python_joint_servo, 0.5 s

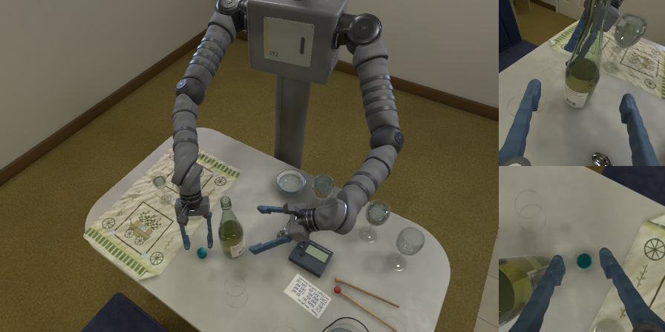R joints 69 5 -69 41 -141 75 -15, 765 -43 89, 34 18 -92, 46 -89 0, 56. L joints 51 31 -42 63 -99 80 -92, 685 133 167, 20 -83 -52, -97 -23 1, 124. Camera 1149 351 1061, -58 -29 -76, -41 91 -4
right.servo_j([1.204, 0.089, -1.197, 0.720, -2.469, 1.312, -0.264])
right.gripper.move(0.056)
left.servo_j([0.897, 0.536, -0.737, 1.093, -1.734, 1.396, -1.607])
left.gripper.move(0.124)

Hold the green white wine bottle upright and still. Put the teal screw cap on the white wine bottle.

right.servo_j([1.191, 0.078, -1.194, 0.698, -2.470, 1.286, -0.260])
left.servo_j([0.895, 0.521, -0.746, 1.078, -1.741, 1.379, -1.612])
left.gripper.move(0.100)
